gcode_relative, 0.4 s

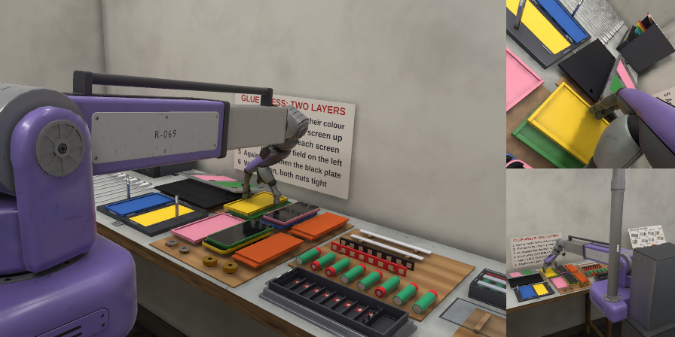R 737 238 844, 11 -9 -99, 0 100 -9, 88, tips 15 -5 122, 24 98 121, 6 99 123, -8 31 78, -18 32 70. Base. Camera -128 -519 1237, 71 65 -27, 68 -73 2

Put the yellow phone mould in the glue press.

G91 G1 X-13.3 Y7.5 Z5.8 A2.0 B3.0 C-0.2 S88.0
